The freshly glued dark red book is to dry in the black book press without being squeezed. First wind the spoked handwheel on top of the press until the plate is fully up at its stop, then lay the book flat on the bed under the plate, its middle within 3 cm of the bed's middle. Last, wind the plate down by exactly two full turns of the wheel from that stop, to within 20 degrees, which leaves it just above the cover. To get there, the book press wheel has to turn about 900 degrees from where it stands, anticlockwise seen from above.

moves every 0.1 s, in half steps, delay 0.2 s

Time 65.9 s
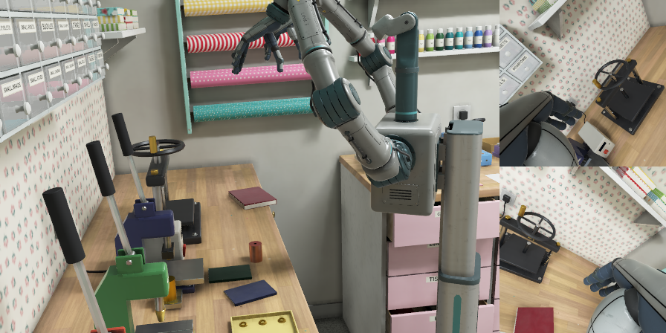C516 R523534696500600501402500519093t515490622i521603619m504605623r487605619l472601598e605544723 L504534604499600499598501481093t515510622i521397619m504395623r487394619l472398598e547550543

hold
Lt500502500i500498499m500499500
Lt500509498i500490495m500494497r500497499l500499500
Lt498518493i500480488m500485491r500491495l499494496
Lt500522487i500475482m500478485r500480487l499489492
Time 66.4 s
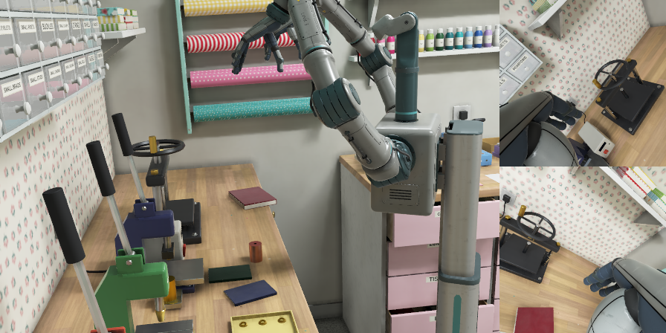C516 R523534696500600501402500519093t515490622i521603619m504605623r487605619l472601598e605544723 L504534604499600499598501481093t515512622i521394618m504394622r487394619l472398598e547550543

Lt502519485i500483485m500480484r500480485l498483485
Lt500511489i500492492m500489490r500484487l498485484
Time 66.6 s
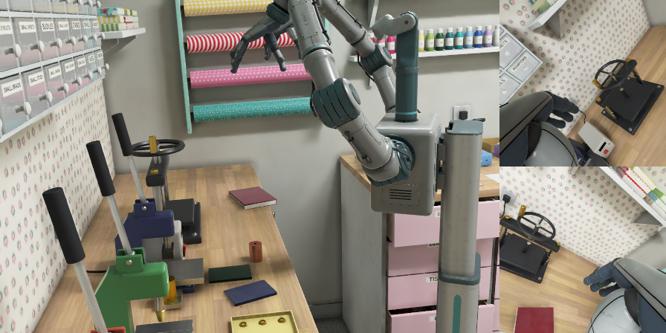C516 R523534696500600501402500519093t515490622i521603619m504605623r487605619l472601598e605544723 L504534604499600499598501481093t514526616i521379609m504382615r487385615l471393595e547550543

Lt500505494i500497496m500494493r500494494
Lt499501498m500497497r500495495
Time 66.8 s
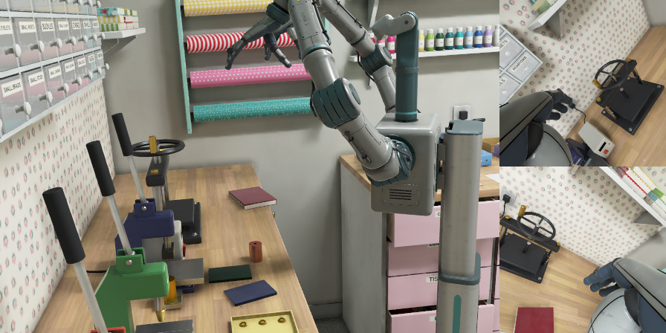C516 R523534696500600501402500519093t515490622i521603619m504605623r487605619l472601598e605544723 L504534604499600499598501481093t516536607i521371601m504371606r487373605l470382585e547550543

Ll499497495
Rt500498500i500502499 Lt500500499i500500499r500497497
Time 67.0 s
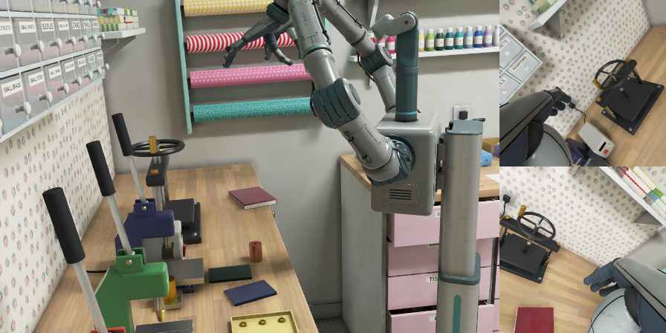C516 R523534696500600501402500519093t515490622i521603619m504605623r487605619l472601598e605544723 L504534604499600499598501481093t515537606i521370600m504369604r487370602l469378580e547550543

Rt500491498i500510495m500506497r500503499
Rt499482493i500518490m500513492r500507497l499506496
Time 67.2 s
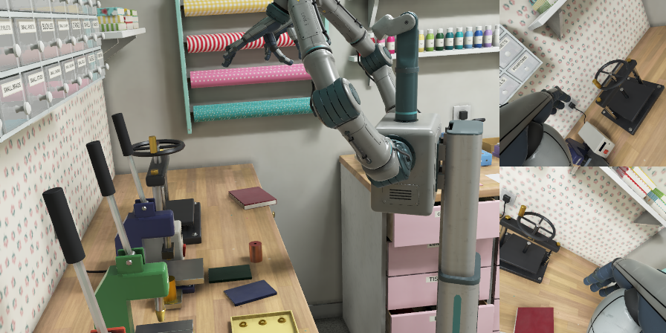C516 R523534696500600501402500519093t515490622i521603619m504605623r487605619l472601598e605544723 L504534604499600499598501481093t515537605i521369599m504368603r487368600l469377578e547550543

Rt499478487i500522484m500520487r500519488l499511492
Rt501481485i500517486m500519485r500521485l498517485
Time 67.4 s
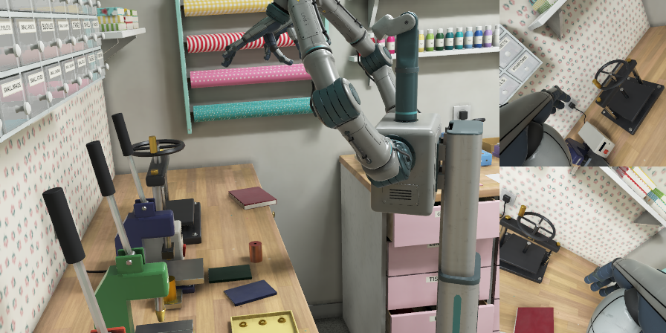C516 R523534696500600501402500519093t515485621i521609617m504608622r487607619l472602598e605544723 L504534604499600499598501481093t515537605i521370599m504368603r487367600l468376577e547550543

Rt499490490i500510489m500512490r500517486l498516484
Rt501496495i500505494m500508492
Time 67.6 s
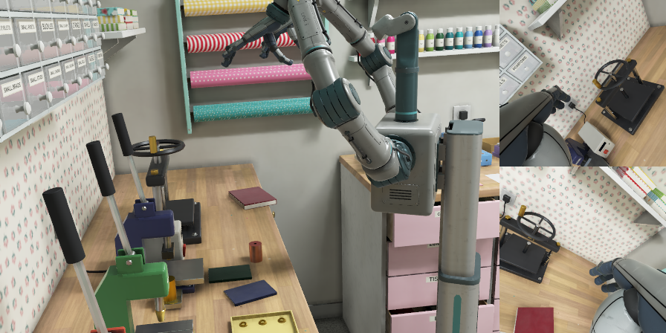C516 R523534696500600501402500519093t514467611i521626605m504624611r487622610l470612591e605544723 L504534604499600499598501481093t514537605i521370599m504368603r487367599l468376576e547550543

Rt500498498r500505495
Rt501499498m500503497r500503496l499503495
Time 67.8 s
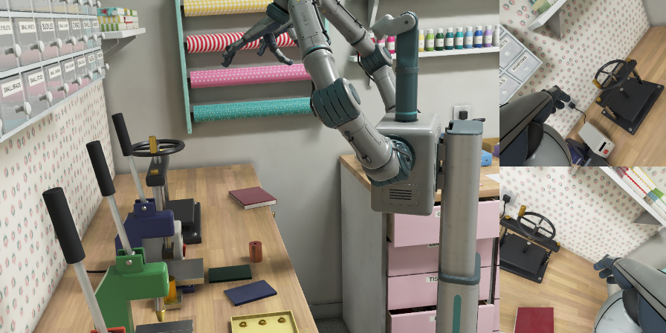C516 R523534696500600501402500519093t514464607i521630600m504629606r487629603l469621581e605544723 L504534604499600499598501481093t514537605i521370599m504368603r487367599l468376576e547550543

R500494500i500500499 L500494500
R500480500e500482500 L500480500e500482500
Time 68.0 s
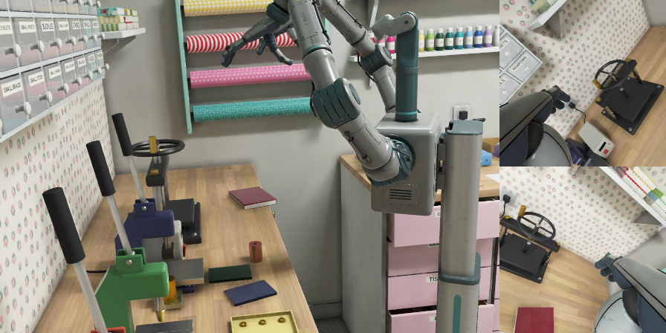C516 R523534696500600501402500519093t515463606i521631599m504631604r487631601l469622579e605544723 L504534604499600499598501481093t514537605i521370599m504368603r487367599l468376576e547550543

R500464500e500464500 L500464500e500464500
R500454500e500454498 L500454500e500454502
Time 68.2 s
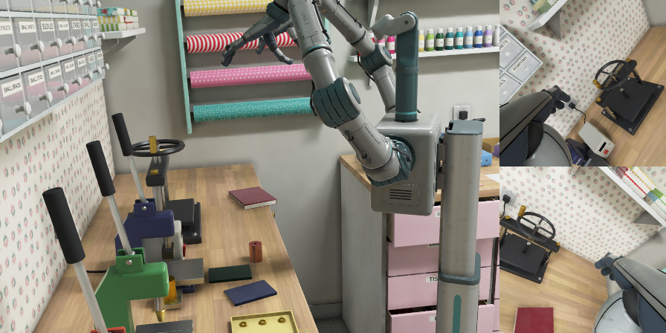C516 R523533696500600501402500519093t515463605i521631599m504632603r487632599l468624577e605544723 L504533604499600499598501481093t514537605i521370599m504368603r487367599l468376576e547550543

R502450500e499454494 L502450500e503454503
R500454500e499456496 L500454500e502456501
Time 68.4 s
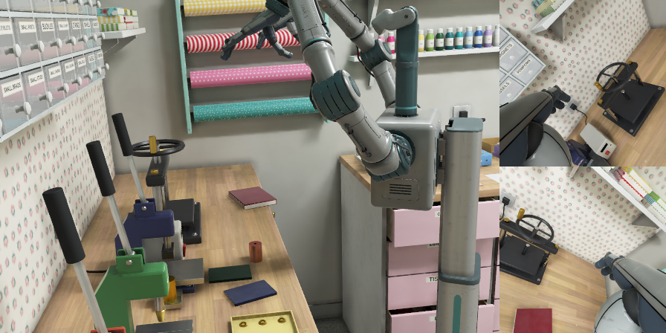C516 R523528696500600501402500519093t515463605i521630599m504632603r487632599l468624576e605540722 L504528604499600499598501481093t514537605i521370599m504368603r487367599l468376576e547546543

R500464500e501460504 L500464500e499462496
R500480500e502472510 L500478500e496474491
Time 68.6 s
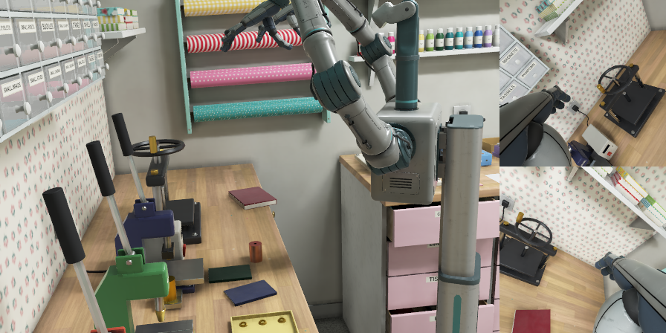C516 R523521696500600500402500519093t515463605i521630599m504632603r487632599l468624576e604533722 L504521604499600499598501481093t514537605i521370599m504368603r487367599l468376576e548538544

hold
hold
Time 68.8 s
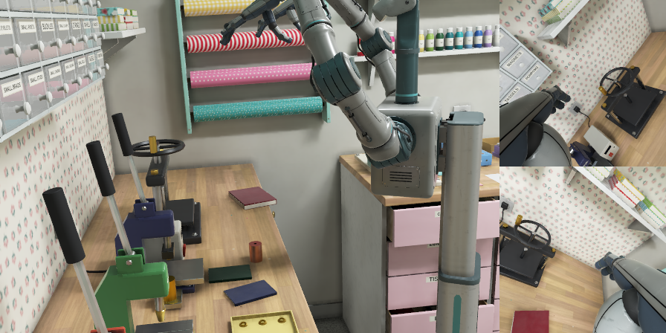C516 R523519696500600501402500519093t515463605i521630599m504632603r487632599l468624576e605531722 L504519604499600499598501481093t514537605i521370599m504368603r487367599l468376576e548536543

hold
hold
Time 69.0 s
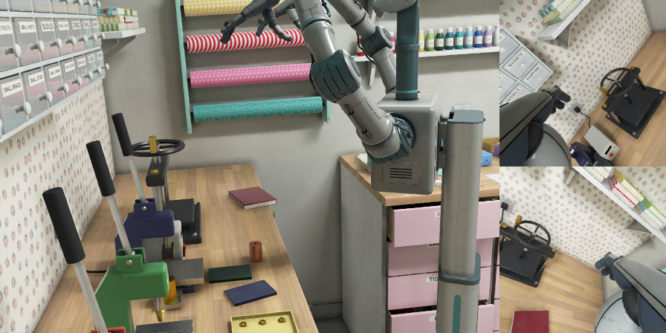C516 R523519696500600501402500519093t515463605i521630599m504632603r487632599l468624576e605529723 L504519604499600499598501481093t514537605i521370599m504368603r487367599l468376576e547535542

R500498500
L493508504500500498500
L479522514499502496500
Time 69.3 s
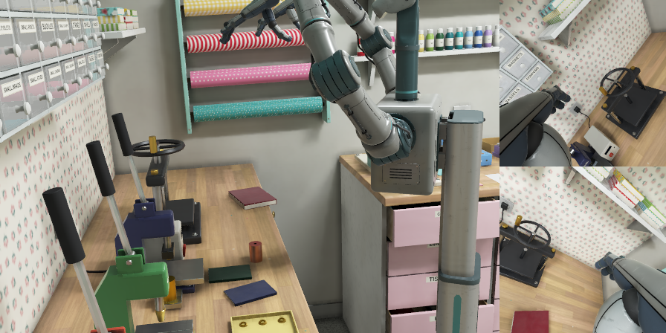C516 R523519696500600501402500519093t515463605i521630599m504632603r487632599l468624576e605529723 L504519604499600499598501481093t514537605i521370599m504368603r487367599l468376576e547535543

L459540527498504492500
L442558539496506491500
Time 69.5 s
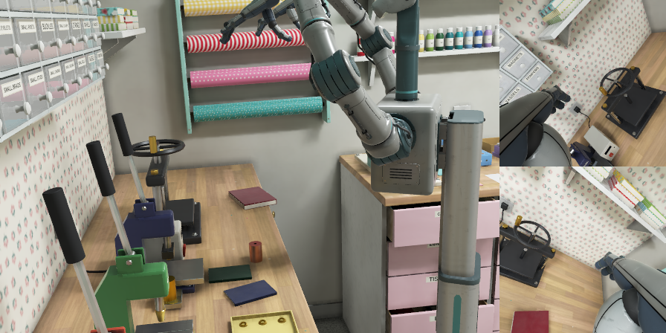C516 R524519696500600501402500519093t515463605i521630599m504632603r487632599l468624576e605529723 L503520605500600499598500481093t514537605i521370599m504368603r487367599l468376576e546536543

L433568546495508489500e451526527
L435568545495508489500e450528529
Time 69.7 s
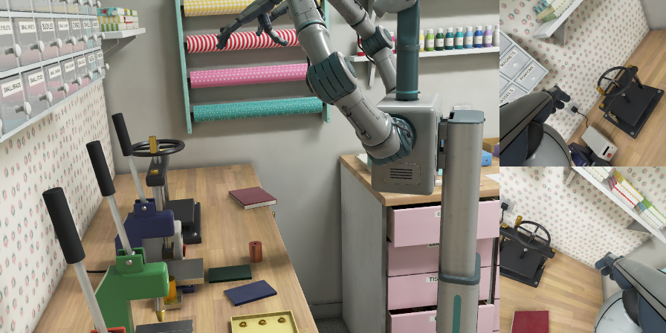C516 R524519695500600501402499519093t515463605i521630599m504632603r487632599l468624576e605529723 L500523607502600499598497479093t514537605i521370599m504368603r487367599l468376576e544536544

L436566543497506488500e454526532
L438564542498506490500e459524533
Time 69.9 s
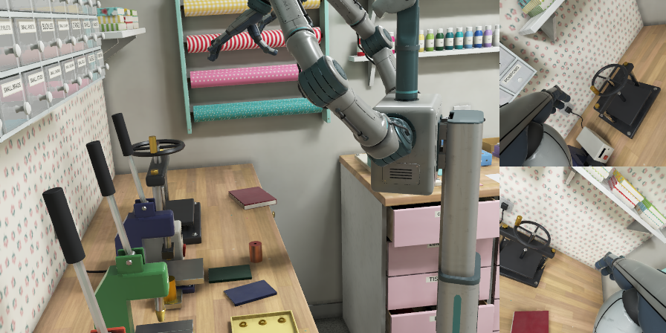C516 R523519696500600501402500519093t515463605i521630599m504632603r487632599l468624576e605529723 L491532613508600496597491476093t514537605i521370599m504368603r487367599l468376576e536541549

L438566542496506491500e460524537
L436564543496506491500e461524543
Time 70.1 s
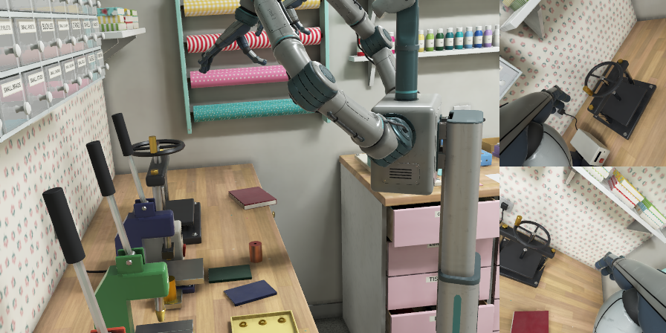C516 R523519696500600501402500519093t515463605i521630599m504632603r487632599l468624576e605529723 L485539618512599494596487474093t514537605i521370599m504368603r487367599l468376576e532543552

L435566545497506488500e464526546
L437566545497506488500e467526549
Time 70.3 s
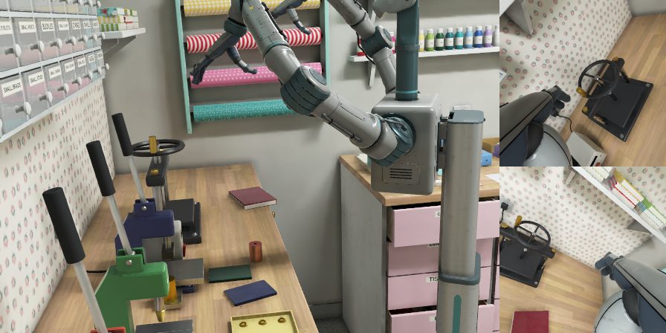C516 R523519695500600501402500519093t515463605i521630599m504632603r487632599l468624576e605529723 L478546622516598492594483471093t514537605i521370599m504368603r487367599l468376576e527546557

L436566543496506491500e468526555
L438564542496508491500e472526561
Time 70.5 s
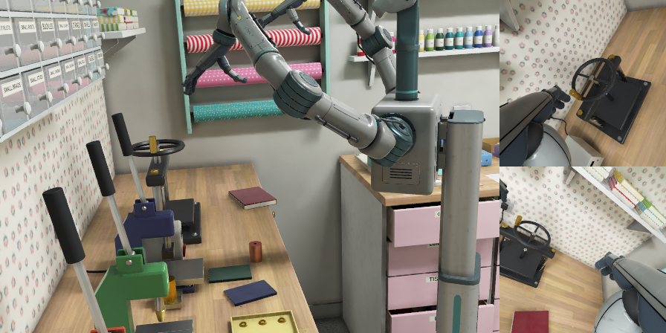C516 R523519696500600501402500519093t515463605i521630599m504632603r487632599l468624576e605529723 L471554627521597491593478469093t514537605i521370599m504368603r487367599l468376576e524548563

L436564543498506490500e476526568
L435566545498506490500e479528581
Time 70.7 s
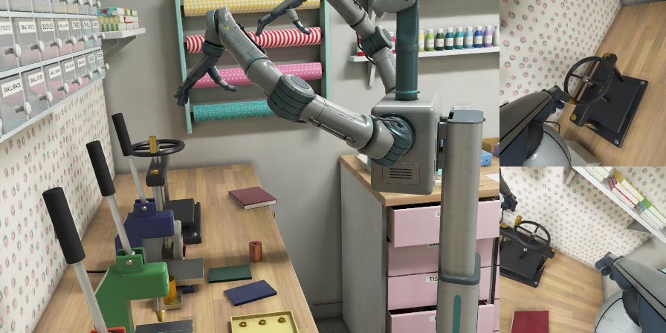C516 R523519696500600501402500519093t515463605i521630599m504632603r487632599l468624576e605529723 L465561632524596488591473468093t514537605i521370599m504368603r487367599l468376576e520551570

L444558539496506493500
L456544531497504495500
